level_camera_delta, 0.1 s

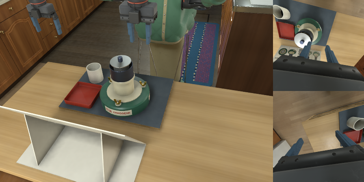R -439 441 916, 0 100 0, 94 0 -34, 110. L -9 365 651, 1 100 0, 94 0 -33, 48. Camera 663, -4 68 73, 100 6 0

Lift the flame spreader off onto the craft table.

R499500500500500500500 L450505497500500500500
